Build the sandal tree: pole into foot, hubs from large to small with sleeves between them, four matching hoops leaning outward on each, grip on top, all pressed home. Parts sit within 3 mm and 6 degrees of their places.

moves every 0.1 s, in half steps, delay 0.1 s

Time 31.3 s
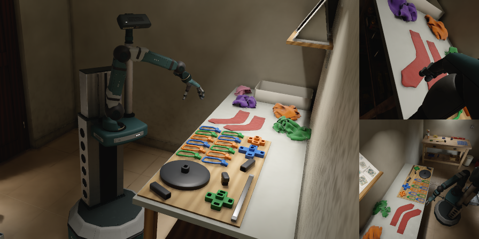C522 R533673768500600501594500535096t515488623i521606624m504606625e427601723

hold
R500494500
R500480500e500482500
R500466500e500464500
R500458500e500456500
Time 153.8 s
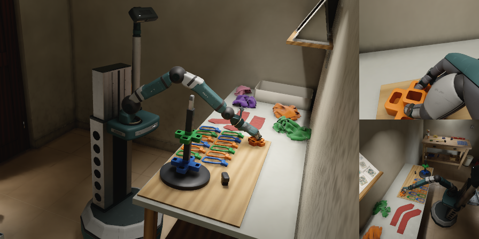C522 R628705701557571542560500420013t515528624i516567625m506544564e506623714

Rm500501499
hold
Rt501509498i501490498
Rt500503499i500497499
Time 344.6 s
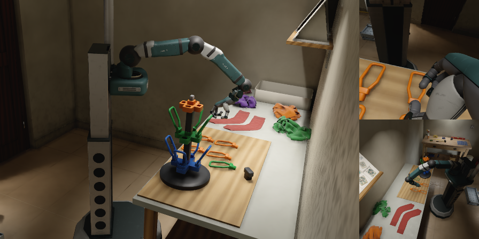C522 R568677690483584449426524563014t517527606i517568607m506543574e526579696

R502512478463560496500
R503514475464560498500
R503514475464560498500
R501514474464560498500
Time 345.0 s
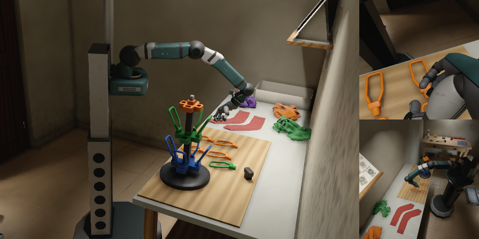C522 R567679685459568440459546579014t517527606i517568607m506543574e528586692

R501514474466560500500
R501514474464560500500
R501514474464560500500
R501512472466560502500
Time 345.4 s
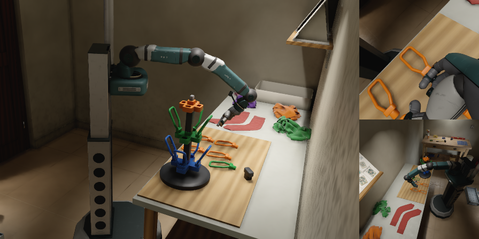C522 R566682679433553448495567574014t517527606i517568607m506543574e528593687

R501512470466560502500
R501514470466560504500
R501514470466562504500
R499512470466562504500
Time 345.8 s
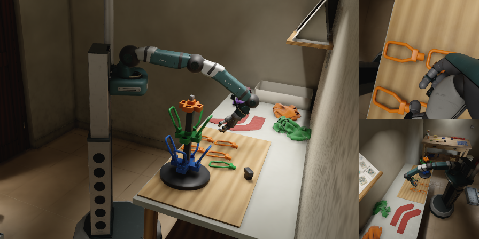C522 R566684673413540472523584549014t517527606i517568607m506543574e527600680

R499512470466560506500
R497512470467560508500
R497512470467562508500
R495510468467562508500
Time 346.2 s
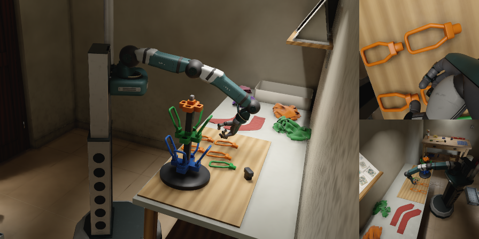C522 R565687668406533505533594512014t517527606i517568607m506543574e526604673

R495510470467560508500
R493510471467560508500
R493512471467560510500
R493510471467560512500
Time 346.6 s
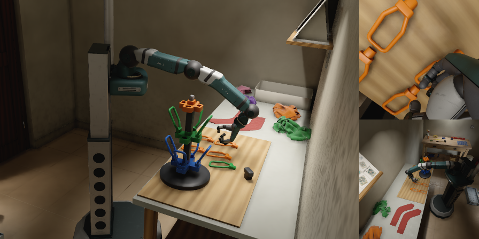C522 R564689662414533539524594474014t517527606i517568607m506543574e524602667

R491510471467560512500
R491510473465560512500
R491510473465560512500
R489508473465560514500
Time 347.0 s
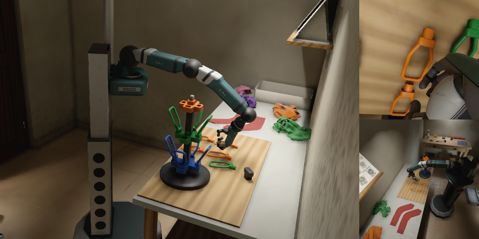C522 R563692656436539566496584446014t517527606i517568607m506543574e523598661

R489510473466560516500
R489510475467558516500
R489510477466558516500
R489508477466558516500
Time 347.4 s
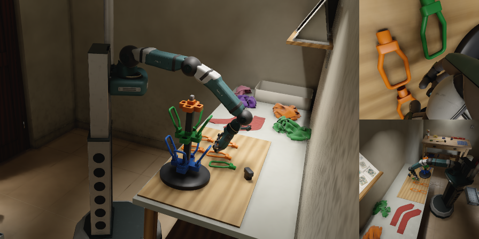C522 R561694650463552577460566436014t517527606i517568607m506543574e521595657

R489508477466558516500
R488510479466558518500
R488510479466558518500
R490510479464558518500
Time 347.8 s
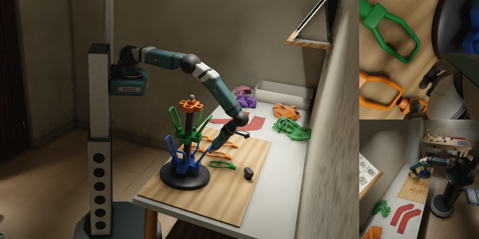C522 R559697645489569572426543447014t517527606i517568607m506543574e520592655

R490510481464558520500
R490512481464556520500
R492514481464556520500
R492516481464558520500
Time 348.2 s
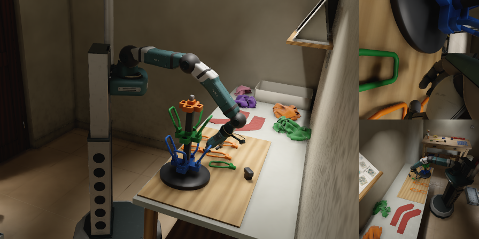C522 R557700639505586551405520477014t517527606i517568607m506543574e519592653

R490516481464556520500
R492520481464556520500
R492524481466554520500
R494526485473542515500
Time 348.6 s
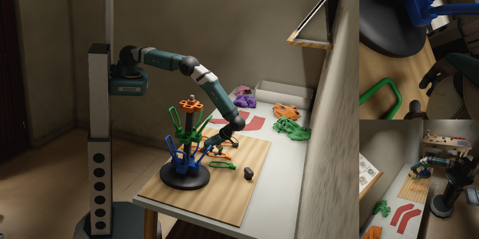C522 R556705633507597523401504516014t517527606i517568607m506543574e519598652

R497526490481528510500
R498516496490514505500
hold
R500500500500500500500
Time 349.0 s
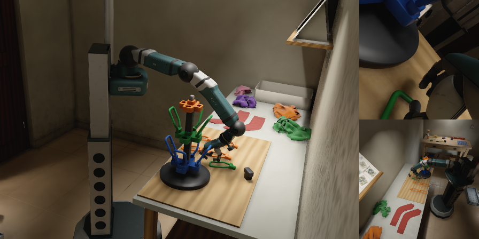C522 R555709631504599510406500533014t517527606i517568607m506543574e518602652

hold
hold
hold
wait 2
R502498502
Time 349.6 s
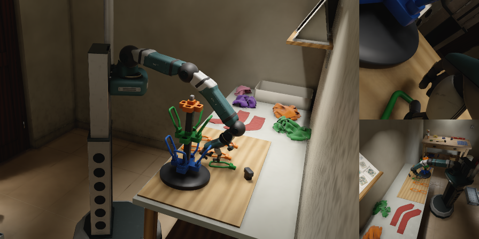C522 R555709631504599510406500533014t517527606i517568607m506543574e518602652

hold
R500500500
hold
hold
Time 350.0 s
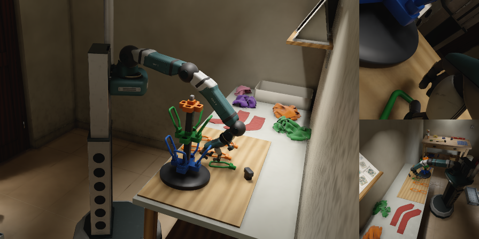C522 R555709631504599510406500533014t517527606i517568607m506543574e518602652

R500514500t500504500i500495500
R500526500
R498526500t500504500
R498520500i500495500
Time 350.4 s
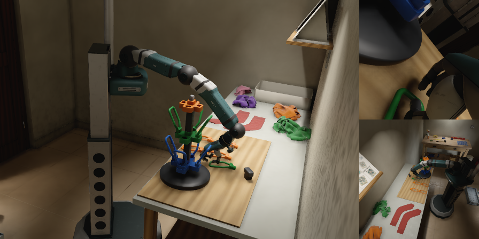C522 R555713631504599510406500533008t517530606i518563608m506543574e518607653

R500514500t500502500
R500508500t500498500i500495500
Rt500496500i500495500
Ri501495500
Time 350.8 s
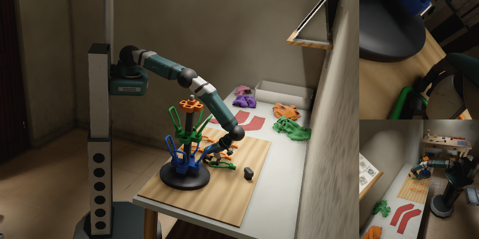C522 R555715631504599510406500533006t517530606i518559608m506543574e518609653

Ri500495500
Ri500495500
Ri500497500
Rt500503500i500498499m500500499
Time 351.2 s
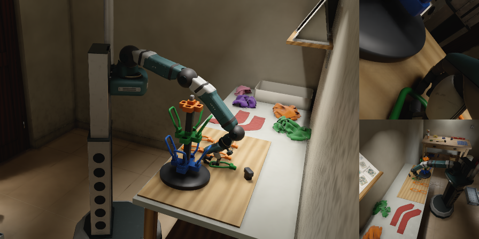C522 R555715631504599510406500533006t517528606i519554608m506543574e518609653

Rt501505499i501497498m500500497
Rm500500497
Rt501503499i501497499m500500497
R500500500t500503499m500500497
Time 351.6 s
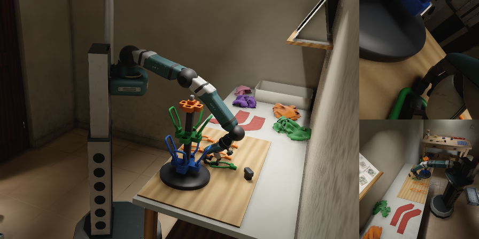C522 R555715631504599510406500533001t518532606i520553608m506543571e518609653

Ri500496498m500500497
R500500500500500498500m500500497
R500496500497496488500m500500497
R498488498491494475500
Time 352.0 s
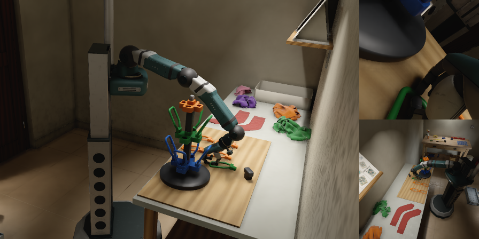C522 R555715631507599509405504532000t518533606i519553608m506544567e518605653

R496482498482496460500m500501498
R494476501475500450500
R494474503470504447500
R498476502470506445500
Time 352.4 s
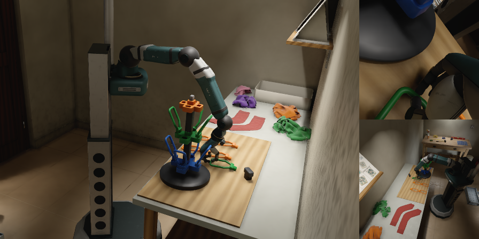C522 R556710630541591492413541527001t518533606i519553608m506544565e516577653

R502472502470506443500
R506462499472502447500
R516450496482500466500
R527444493492498485500
